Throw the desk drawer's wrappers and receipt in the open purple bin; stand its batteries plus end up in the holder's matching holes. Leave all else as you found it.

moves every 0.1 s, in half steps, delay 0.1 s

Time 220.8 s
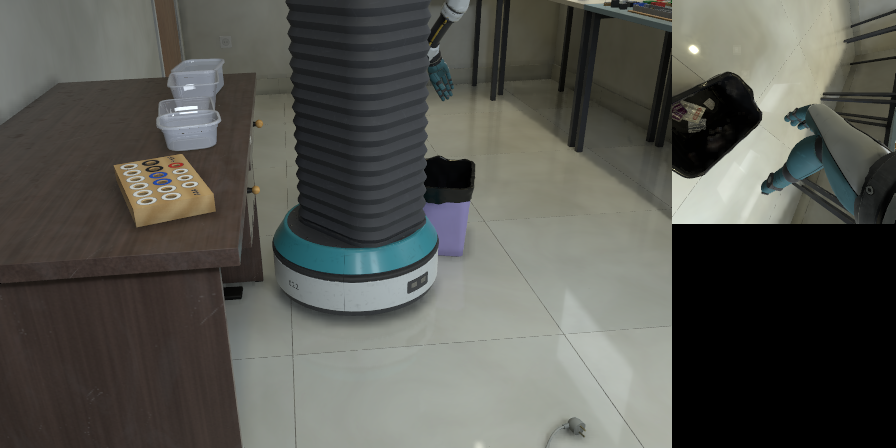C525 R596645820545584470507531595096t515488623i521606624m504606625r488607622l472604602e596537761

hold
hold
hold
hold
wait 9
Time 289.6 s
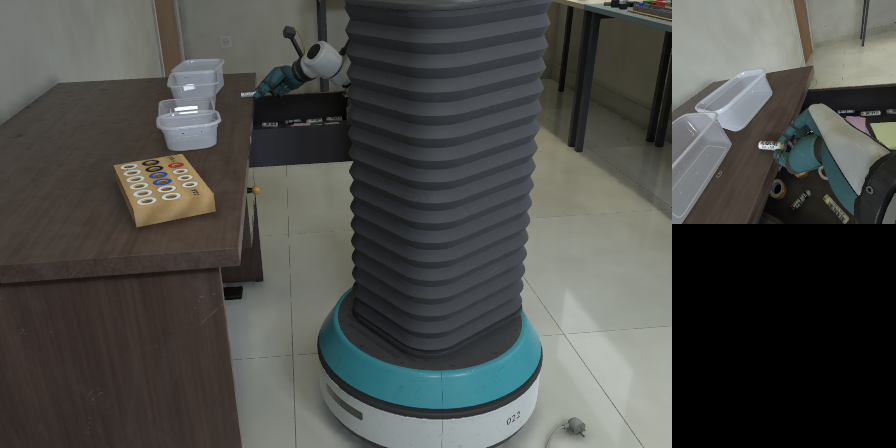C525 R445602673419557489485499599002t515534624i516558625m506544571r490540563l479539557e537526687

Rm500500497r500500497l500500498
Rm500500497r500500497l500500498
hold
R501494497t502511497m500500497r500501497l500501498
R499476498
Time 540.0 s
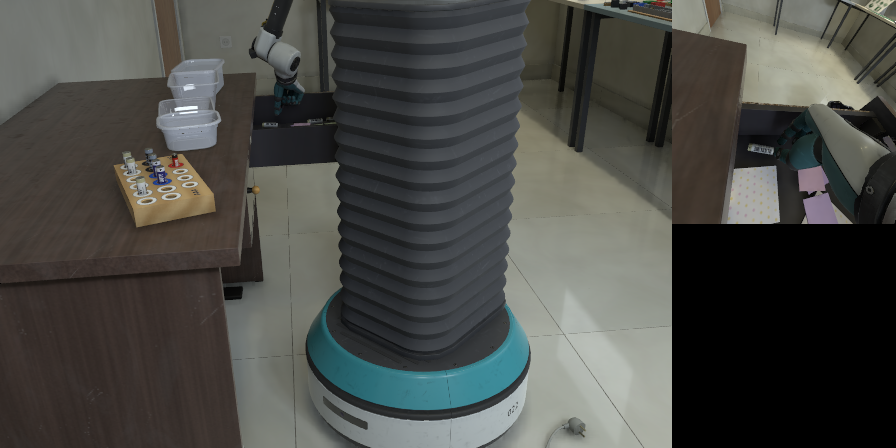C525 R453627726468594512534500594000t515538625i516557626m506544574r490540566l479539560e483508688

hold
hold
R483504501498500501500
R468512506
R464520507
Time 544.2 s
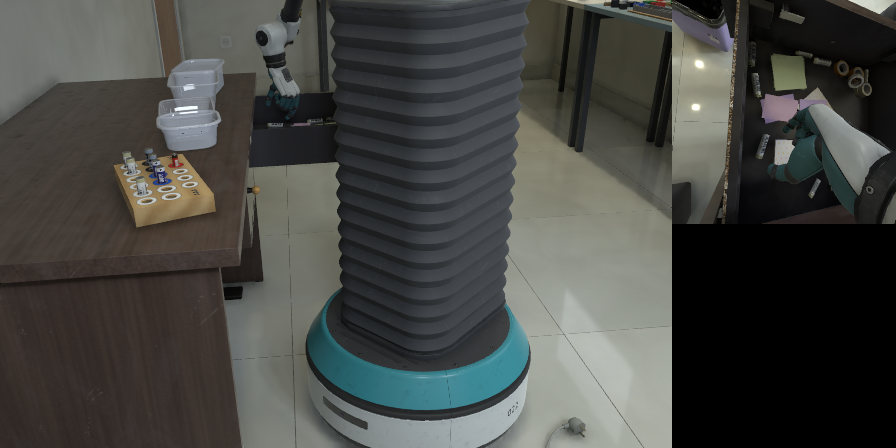C525 R453625721457586527570551450038t515510625i515583626m506544574r490540566l479539560e492507691

R501498487465582533500
R501498488465582533500
R501500488465584533500
R502500490468582532500
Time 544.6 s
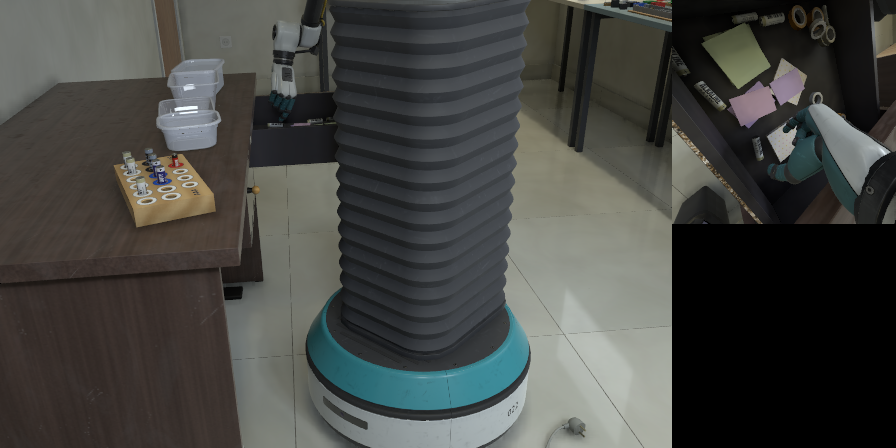C525 R453626720456583533513542410038t515510625i515583626m506544574r490540566l479539560e501510691

R504502494470582531500
R504502498471580528500
R501502502472580526500
R498500505474580525500
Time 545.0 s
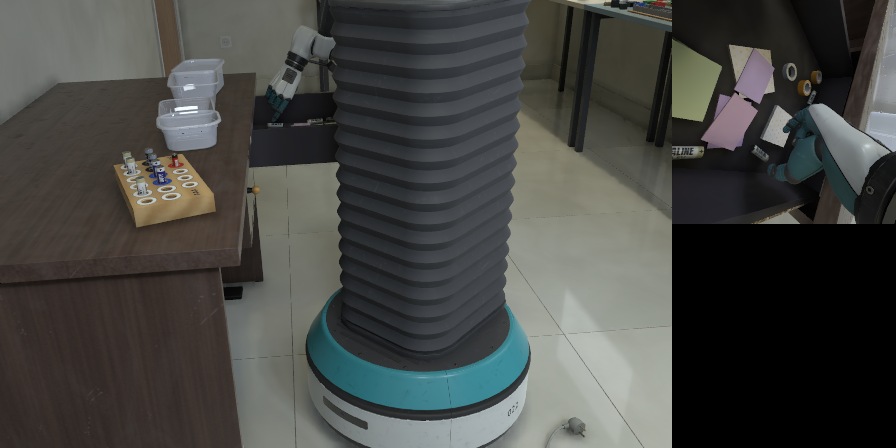C525 R454627720460583539457521412038t515510625i515583626m506544574r490540566l479539560e508512690

R497500508477576521500
R498500510481572517500
R497500512484568514500
R497500512488564512500
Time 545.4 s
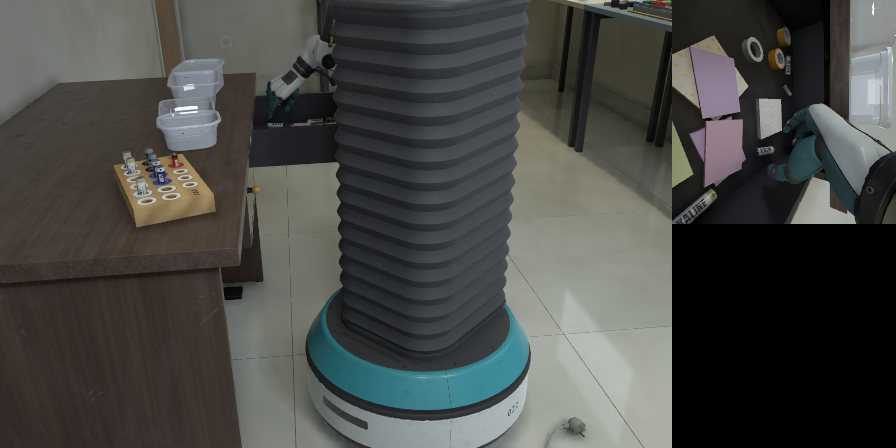C525 R453628723470584545419502441038t515510625i515583626m506544574r490540566l479539560e507512691

R497500512491562509500
R496500511494560505500
R498500510496558500500
R497500508498552496500
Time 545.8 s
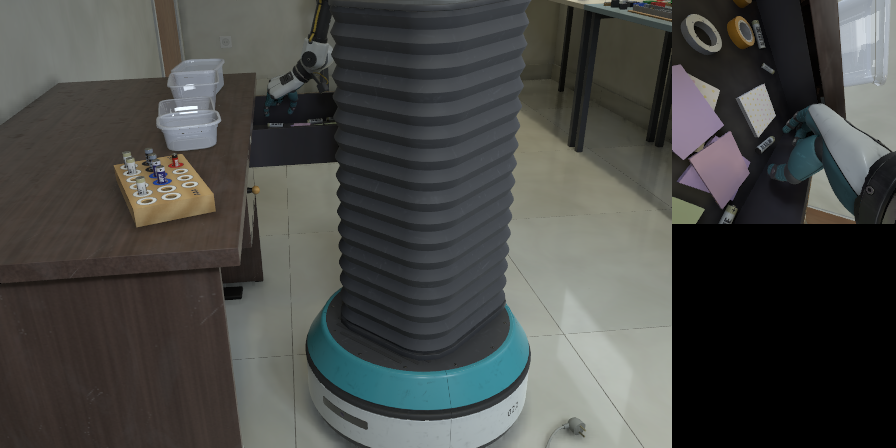C525 R453629726485586549403496478038t515510625i515583626m506544574r490540566l479539560e500510691

R496500506499544494500
R496500502499534494500
R498498501498526495500
R497496499498516496500
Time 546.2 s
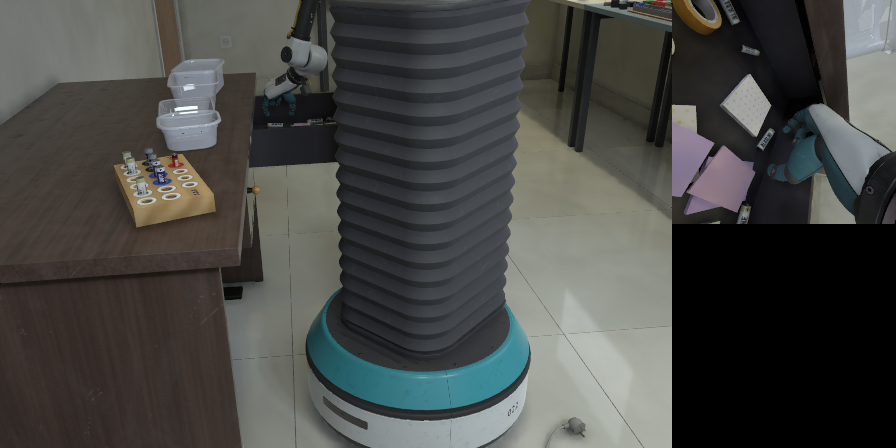C525 R453629727499586550400499500038t515510625i515583626m506544574r490540566l479539560e493509691

hold
hold
hold
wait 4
R494502496500502500500
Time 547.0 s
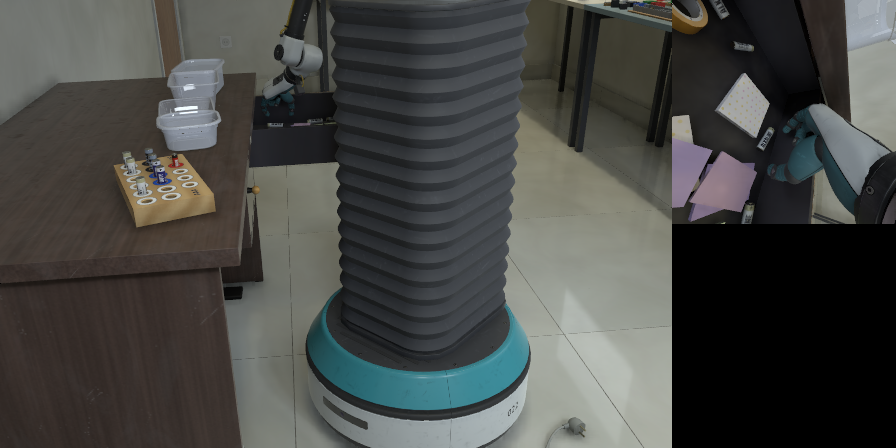C525 R453629727503587550400500505038t515510625i515583626m506544574r490540566l479539560e492508691

R488510497502504499500
R483522497502506499500
R483528497502506499500
R488528497500504500500
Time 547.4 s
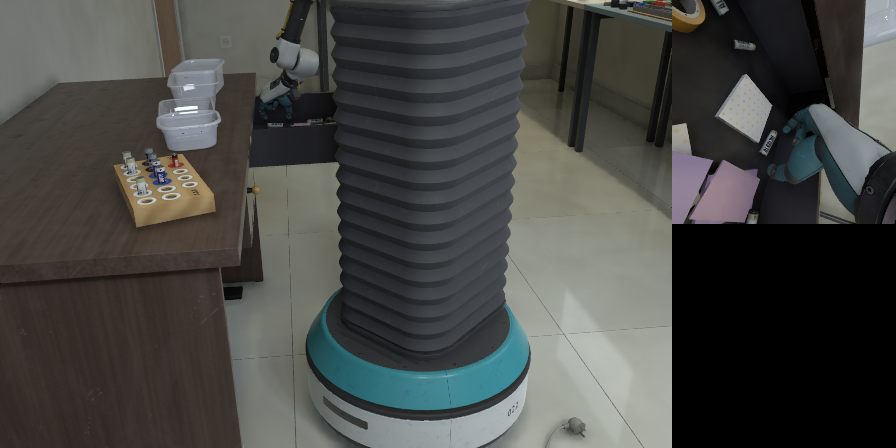C525 R450635727505586550400500509038t515510625i515583626m506544574r490540566l479539560e492514688

R495522498
R499516498
R501510497
R501504497
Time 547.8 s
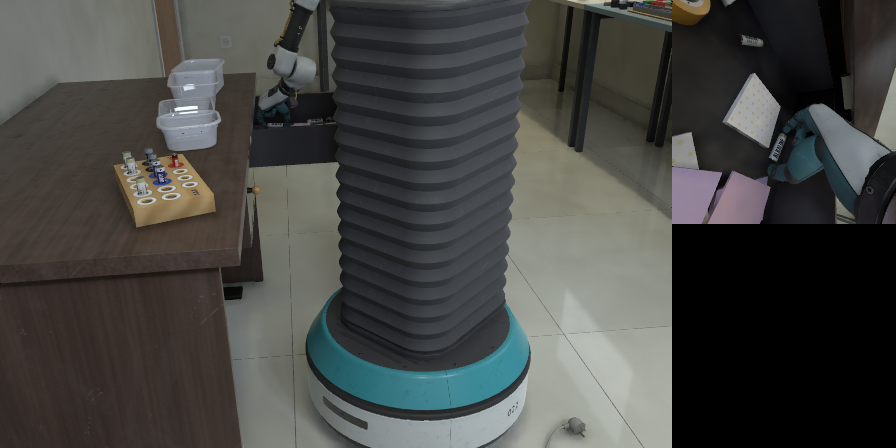C525 R449638727505586550400500509038t514510625i514583626m506544574r490540566l479539560e493519686

hold
hold
Rt501507500i501496500
hold
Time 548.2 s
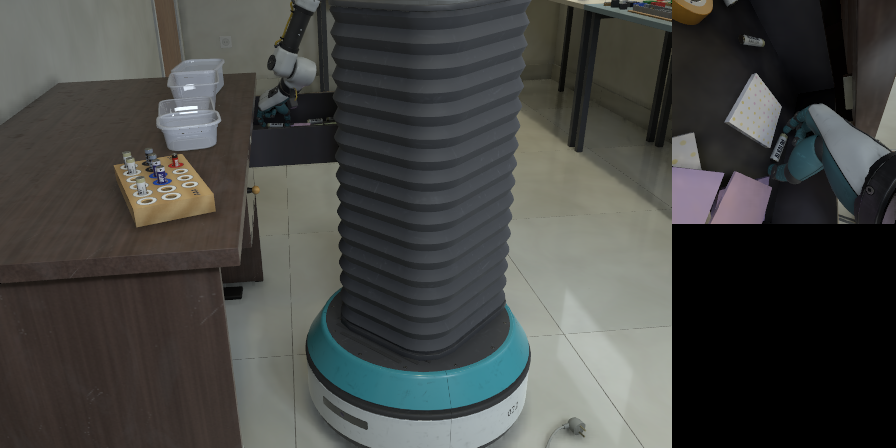C525 R449638727505586550400500509038t514511625i514583626m506544574r490540566l479539560e493519686

hold
R501500497i501495500
Rt502504500
hold
Rt502504500i501500500
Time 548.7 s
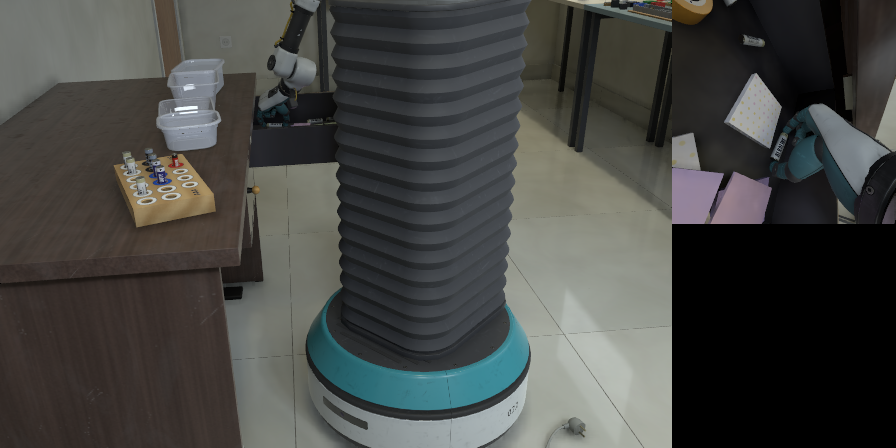C525 R449638727505586550400500509033t513515625i514582625m506544574r490540566l479539560e493519686

Rt502504500
Rt502504500
Rt502505500
hold
Ri501500500
Rt502505500
hold
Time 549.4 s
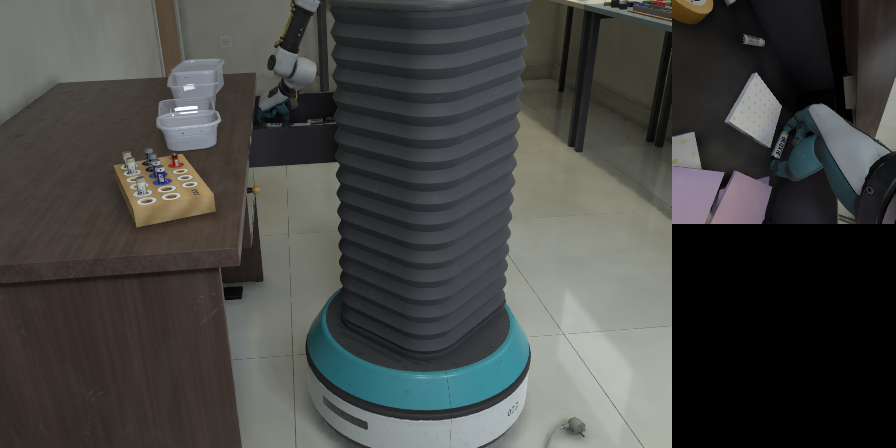C525 R450638727505586550400500509030t513519625i514583625m506544574r490540566l479539560e493519686

hold
Rt502505499
Rt502506499
Rt502501499i501499500
Rt502504499i501494500m500500499l500500499
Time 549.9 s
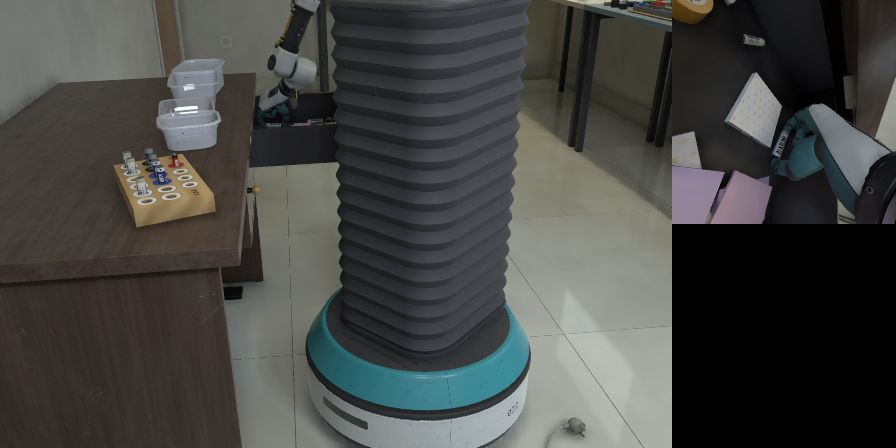C525 R449638727505586550400500509028t513520624i514583625m506544574r490540566l479539559e493519686

Rt502508499i501490500m500500497r500501498l500500497
Rt502512498i501488499r500500497l501500497
Ri502488499m500500497r500500497
Rm500500497r500500497l501501497
Rm500500497r500500497
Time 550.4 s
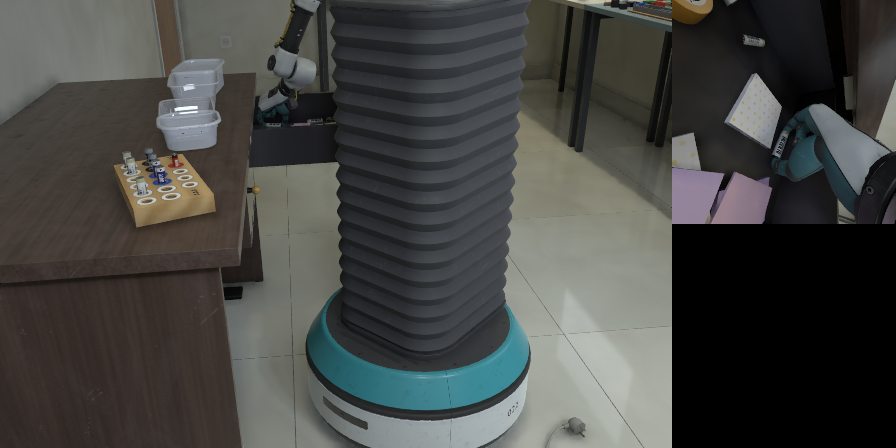C525 R449638727505586550400500509027t513521624i514582625m506544569r490540562l479540555e493519685

Rm500500497r500500497l500500498
Rm500500497r500500497l500500498
R501490497
R501476497m500500497r499501498l500501498
R505462498504490498500
